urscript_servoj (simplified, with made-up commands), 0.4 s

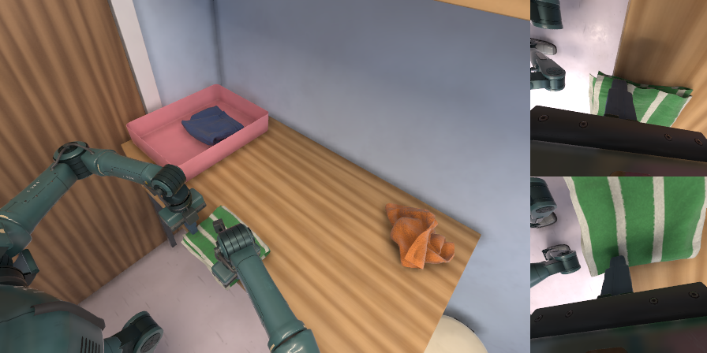R joints 100 33 -97 106 -85 77 -17, 442 -74 776, 8 14 -99, 100 -1 8, 0. L joints 87 38 -81 108 -93 92 160, 441 117 777, 7 -6 -100, 100 1 7, 0. Torso joints 181. Base. Camera 252 -340 1475, 50 47 -72, 70 -72 2
right: servoj([1.7418, 0.5768, -1.6973, 1.8546, -1.4768, 1.3469, -0.3014])
right: rq_move(255)
left: servoj([1.5184, 0.6622, -1.4199, 1.8913, -1.6194, 1.6108, 2.7957])
left: rq_move(255)
set_torso([0.181])
set_base([0.000, 0.000, 0.0000])

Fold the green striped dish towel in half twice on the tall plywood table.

right: servoj([1.7667, 0.6624, -1.6468, 1.9527, -1.5014, 1.2927, -0.2940])
right: rq_move(208)
left: servoj([1.5424, 0.7132, -1.3764, 1.9747, -1.6347, 1.5830, 2.8121])
left: rq_move(209)
